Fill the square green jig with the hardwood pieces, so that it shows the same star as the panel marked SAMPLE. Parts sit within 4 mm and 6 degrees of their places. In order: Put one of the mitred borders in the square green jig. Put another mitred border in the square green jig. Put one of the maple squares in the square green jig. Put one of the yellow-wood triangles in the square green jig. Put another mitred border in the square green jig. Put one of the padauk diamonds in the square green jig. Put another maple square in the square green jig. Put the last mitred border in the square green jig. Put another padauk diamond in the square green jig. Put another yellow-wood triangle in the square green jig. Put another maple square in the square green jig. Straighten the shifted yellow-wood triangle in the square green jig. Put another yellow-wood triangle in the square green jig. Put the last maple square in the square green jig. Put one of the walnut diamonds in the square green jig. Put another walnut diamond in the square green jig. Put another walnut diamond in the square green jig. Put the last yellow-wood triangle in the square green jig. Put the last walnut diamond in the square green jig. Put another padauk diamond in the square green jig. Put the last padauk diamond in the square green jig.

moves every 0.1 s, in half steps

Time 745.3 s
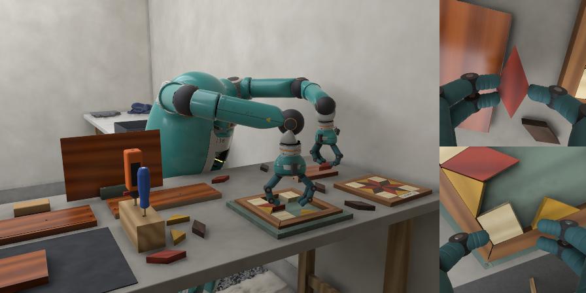C512 R549597493501600501600499506053t500465633i512535634m488535634e477525513 L602594593510599508560500420029t500525630i512479631m488479631e588524662

R524492510498560499500
R525494509500560500500
R524500510500560500500
R526502511500560500500
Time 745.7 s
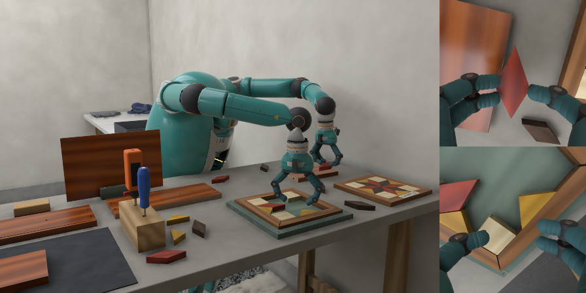C512 R553596495501600500594499466053t500465633i512535634m488535634e482524515 L602594593510599508560500420029t500525630i512479631m488479631e588524662

R524506510500560500500
R523508509500560500500
R521510508500556500500
R519510507499550502500
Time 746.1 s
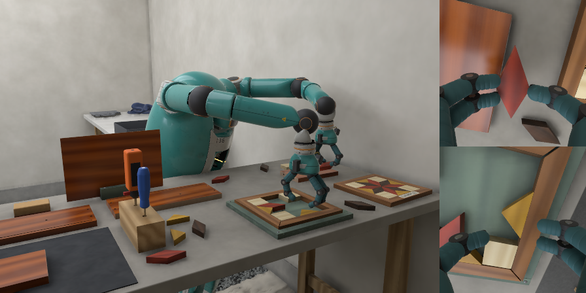C512 R559598497500600500567500426053t500465633i512535634m488535634e488526517 L602594593510599508560500420029t500525630i512479631m488479631e588524662

R516510508499544502500e519500512
R513506506498536499500e515496507
R508502502500520500500
hold
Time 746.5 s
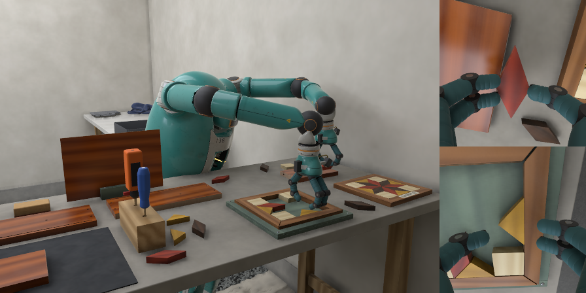C512 R561599498499600500549500413053t500465633i512535634m488535634e491526519 L602594593510599508560500420029t500525630i512479631m488479631e588524662

hold
hold
R500516500t500502498i500499500m500499500
R500532500t500505498i500496499m500496499
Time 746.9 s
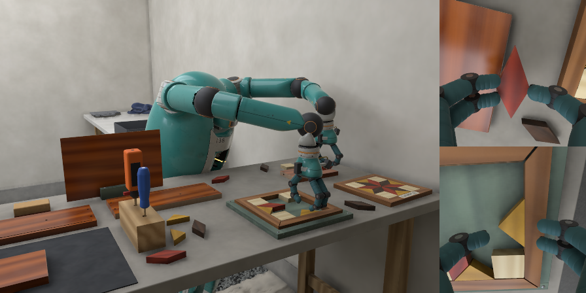C512 R561601498499600500549501413052t500466632i512534634m488535634e492527519 L602594593510599508560500420029t500525630i512479631m488479631e588524662

R502534501t500503497i500497497m500496497
R502524501t500502500i500497500m500497500
R499514502t500506498i500494499m500494499
R498510503500498500500t500512496i500491498m500491498
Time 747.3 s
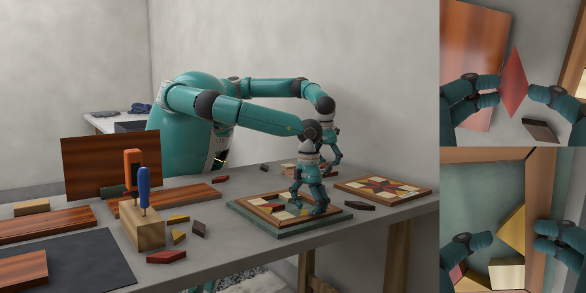C512 R562604498500600500549499413042t500471630i512530632m488530632e492529519 L602594593510599508560500420029t500525630i512479631m488479631e588524662

Ri500490497m500490497
Rt500496500i500502499m500502499
R497506501t500491502i500506501m500506501
Ri500509502m500509502
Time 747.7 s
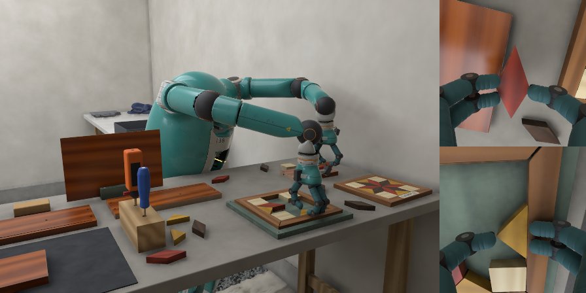C512 R562605499500600500550500413035t500473629i512525629m488525629e492529519 L602594593510599508560500420029t500525630i512479631m488479631e588524662

Ri500508502m500508502
Rt500508500i500498502m500497502
Rt500501500m500497501
Rt500504500m500496501
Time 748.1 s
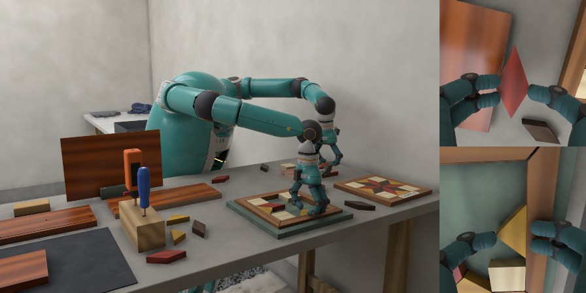C512 R562605498501600499550499413036t500473629i512526630m488526630e492529519 L602594593510599508560500420029t500525630i512479631m488479631e588524662

Rt500504500i500496501m500496501
Rt500504500i500496501m500496501
Rt500498500i500496501m500496501
Ri500496501m500495501
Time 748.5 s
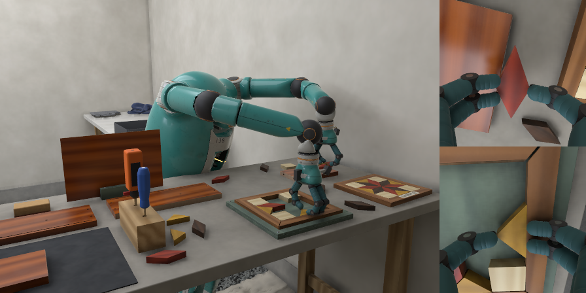C512 R562605498500600500550499413031t500474630i512522630m488522630e492529519 L602594593510599508560500420029t500525630i512479631m488479631e588524662

Ri500496501
Ri500496501m500496501
Ri500496501m500495501
Ri500495501
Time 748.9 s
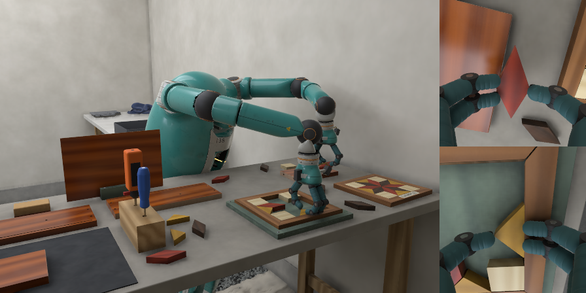C512 R562605498500600499550499413029t500472630i512518630m488517630e492529519 L602594593510599508560500420029t500525630i512479631m488479631e588524662

Ri500495500m500495500
Ri500496501m500495501 Lt500485491m500511496
Ri500496501m500496501
Ri500496501m500496501
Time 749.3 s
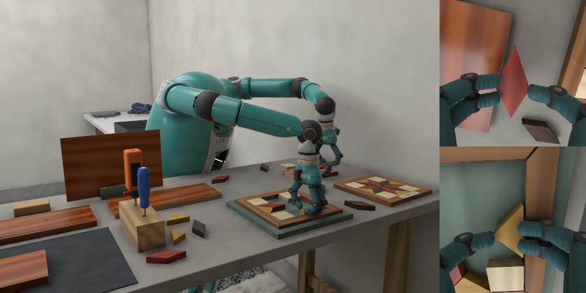C512 R562605498500600500550499413024t500471630i512513630m488512630e492529519 L602594593510599508560500420029t500525630i512479631m488479631e588524662

Ri500496501m500495501
Ri500496501
Rt500494502i500496500m500495500
Ri500495500m500495500
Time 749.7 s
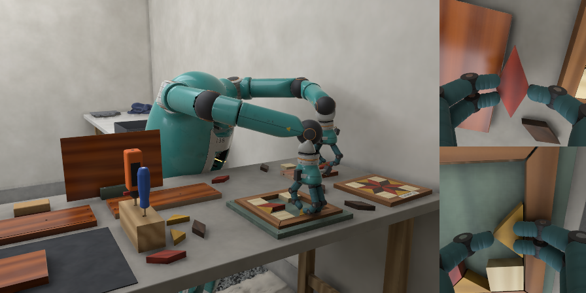C512 R562605498500600500550500413021t500469631i512508630m488507630e492529519 L602594593510599508560500420029t500525630i512479631m488479632e588524662

hold
Rt500502500i500498499m500498499
Rt500510496i500496497m500496497
Rt500515494i500493495m500493495
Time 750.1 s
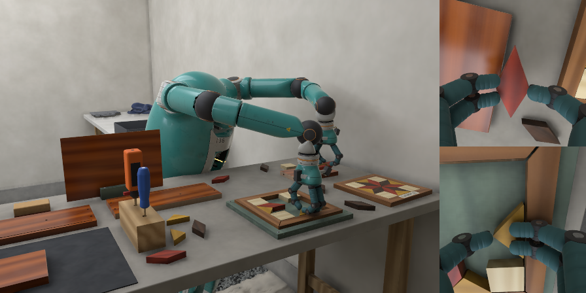C512 R562605498500600500550500413018t500469631i512505628m488503629e492530519 L602594593510599508560500420029t500525630i512479631m488479632e588524662

hold
Rt500511495i500493498m500494498
Rt500510496i500491499m500493499
Rt500510497m500494500
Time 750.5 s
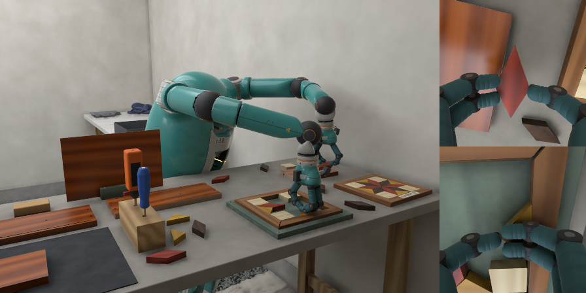C512 R561606499500600500550500414000t500479627i512496625m488496625e492530519 L602594594510599508560500420029t500525630i512479631m488479632e588524662

Rt500511496
R504494493t500511496m500497500
R504486493t500511495
R504474490
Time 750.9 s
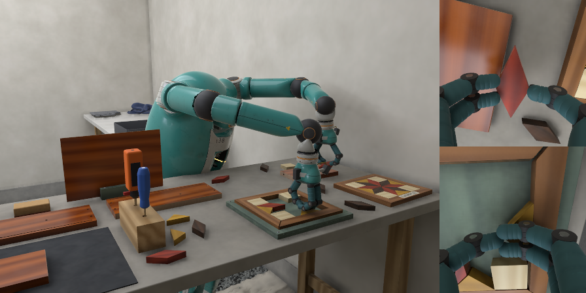C512 R561604499499600500550500414000t500482628i512492625m488492626e492529519 L602594594510599508560500420029t500525630i512479631m488479632e588524662

R504464490498502499500m500499499
R500468488
R489484484t500508496
R484496483499500502500t500504498i500500501m500501500
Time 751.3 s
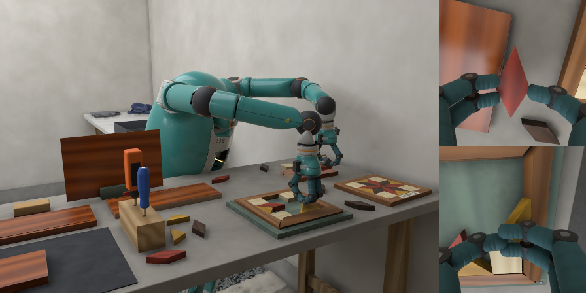C512 R560599497500600500550500413000t500485626i512493626m488493626e490526518 L602594593510599508560500420029t500525630i512479631m488479632e588524662

R488500488t500500501i500502502m500503502
Rt500496503i500505504m500505504
Rt500496502i500509503m500508503
hold
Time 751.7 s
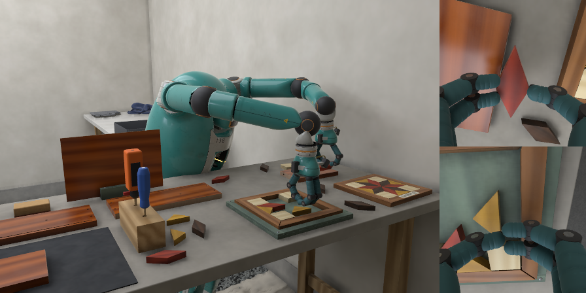C512 R559599496499600499550500413000t500482629i512499629m488499629e489526518 L602594593510599508560500420029t500525630i512479631m488479632e588524662

Rt500502499i500503500m500503500
Rt500503498m500500499
Rt500502499i500500499m500501500
Rt500495501i500512502m500512502
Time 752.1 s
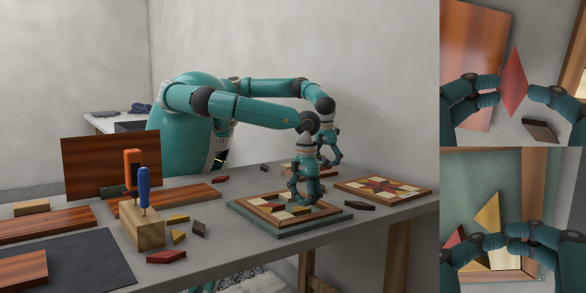C512 R559599496499600499550499413000t500484627i512501629m488501629e489526518 L602594593510599508560500420029t500525630i512479631m488479632e588524662

Rt500487502i500522502m500522502
Rt500484503i500526502m500526501
Ri500520500m500520500
Ri500513500m500513500
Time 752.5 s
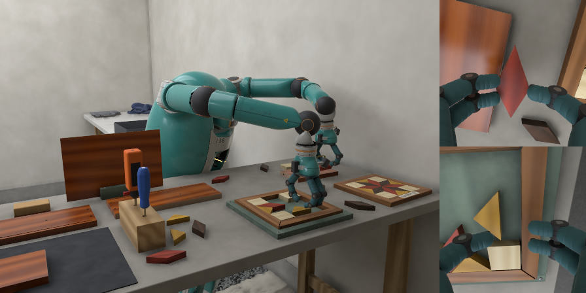C512 R559599496499600499550499413038t500470630i512525631m488525631e489526518 L602594593510599508560500420029t500525630i512479631m488479632e588524662

hold
hold
Lt500486492i500511495m500512494
Rt500500499
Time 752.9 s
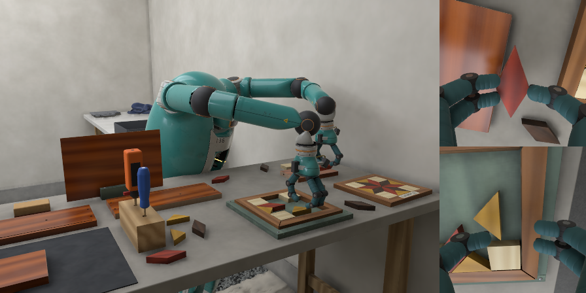C512 R559599496499600499550499413046t500467631i512531631m488531631e489526518 L602594593510599508560500420029t500525630i512479631m488479632e588524662

hold
hold
R496500518500504500500
R493502538501506498500
